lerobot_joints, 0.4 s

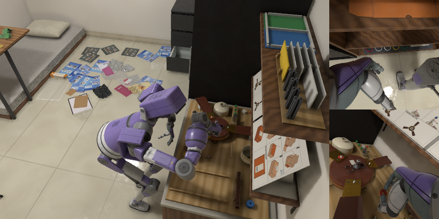R joints 129 24 -68 113 69 -92 58, 501 36 946, 0 -1 -100, 89 45 0, 7, tips 18 31 107, 18 61 108, 7 45 65, -10 42 58. L joints -8 41 4 95 65 -58 14, 122 313 439, -59 -53 -61, -65 -13 75, 96, tips 15 12 123, 21 -106 124, 4 -106 125, -13 -107 122. Torso joints 247. Base. Camera 476 -1005 2181, -18 68 -71, 97 24 -1
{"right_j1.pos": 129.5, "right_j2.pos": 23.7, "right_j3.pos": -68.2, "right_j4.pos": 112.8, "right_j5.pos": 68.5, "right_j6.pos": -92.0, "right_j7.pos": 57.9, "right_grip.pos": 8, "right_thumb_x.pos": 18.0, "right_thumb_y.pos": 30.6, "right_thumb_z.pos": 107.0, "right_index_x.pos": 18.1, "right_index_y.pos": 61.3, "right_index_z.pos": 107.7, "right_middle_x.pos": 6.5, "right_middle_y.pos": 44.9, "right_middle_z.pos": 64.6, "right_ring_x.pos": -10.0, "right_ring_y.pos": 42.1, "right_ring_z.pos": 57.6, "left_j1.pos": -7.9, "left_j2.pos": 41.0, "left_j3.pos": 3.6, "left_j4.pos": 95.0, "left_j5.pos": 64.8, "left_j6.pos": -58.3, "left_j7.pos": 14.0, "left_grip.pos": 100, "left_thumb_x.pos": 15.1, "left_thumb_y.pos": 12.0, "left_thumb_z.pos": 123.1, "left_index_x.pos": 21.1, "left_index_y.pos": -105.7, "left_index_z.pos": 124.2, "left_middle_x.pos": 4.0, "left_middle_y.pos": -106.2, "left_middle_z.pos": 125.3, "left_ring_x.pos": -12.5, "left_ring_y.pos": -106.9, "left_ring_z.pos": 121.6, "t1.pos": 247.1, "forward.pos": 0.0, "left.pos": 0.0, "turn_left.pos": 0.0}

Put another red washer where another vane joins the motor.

{"right_j1.pos": 126.7, "right_j2.pos": 15.2, "right_j3.pos": -74.1, "right_j4.pos": 110.2, "right_j5.pos": 61.4, "right_j6.pos": -88.5, "right_j7.pos": 62.4, "right_grip.pos": 0, "right_thumb_x.pos": 17.5, "right_thumb_y.pos": 34.2, "right_thumb_z.pos": 105.3, "right_index_x.pos": 18.9, "right_index_y.pos": 56.9, "right_index_z.pos": 106.6, "right_middle_x.pos": 6.5, "right_middle_y.pos": 44.9, "right_middle_z.pos": 64.6, "right_ring_x.pos": -10.0, "right_ring_y.pos": 41.8, "right_ring_z.pos": 58.0, "left_j1.pos": -8.0, "left_j2.pos": 41.0, "left_j3.pos": 3.7, "left_j4.pos": 95.1, "left_j5.pos": 64.9, "left_j6.pos": -58.3, "left_j7.pos": 14.0, "left_grip.pos": 100, "left_thumb_x.pos": 15.1, "left_thumb_y.pos": 12.0, "left_thumb_z.pos": 123.1, "left_index_x.pos": 21.1, "left_index_y.pos": -105.7, "left_index_z.pos": 124.2, "left_middle_x.pos": 4.0, "left_middle_y.pos": -106.2, "left_middle_z.pos": 125.3, "left_ring_x.pos": -12.5, "left_ring_y.pos": -106.9, "left_ring_z.pos": 121.5, "t1.pos": 246.5, "forward.pos": 0.0, "left.pos": -0.1, "turn_left.pos": 0.0}
